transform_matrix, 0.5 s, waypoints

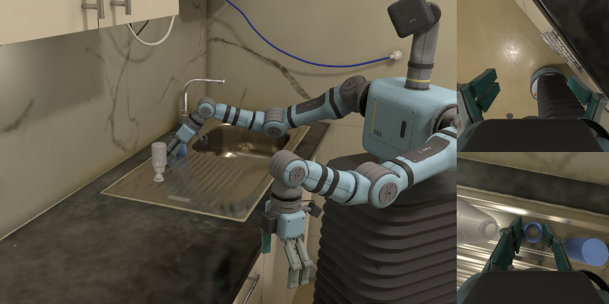R 539 -596 25, 51 -33 -80, -55 -84 0, 40. L 552 212 61, 0 0 -100, 0 -100 0, 120. Camera 1035 952 657, -40 -84 -36, -91 42 2
right matrix: 0.667 -0.546 0.508 0.539 -0.434 -0.838 -0.331 -0.596 0.606 0.001 -0.796 0.025; gripper: 0.040
left matrix: 1.000 0.000 0.000 0.552 0.000 -1.000 0.000 0.212 0.000 0.000 -1.000 0.061; gripper: 0.120

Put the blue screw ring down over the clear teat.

right matrix: 0.667 -0.547 0.506 0.537 -0.438 -0.837 -0.327 -0.596 0.602 -0.003 -0.798 0.031; gripper: 0.028
left matrix: 1.000 0.000 0.000 0.552 0.000 -1.000 0.001 0.211 0.000 -0.001 -1.000 0.061
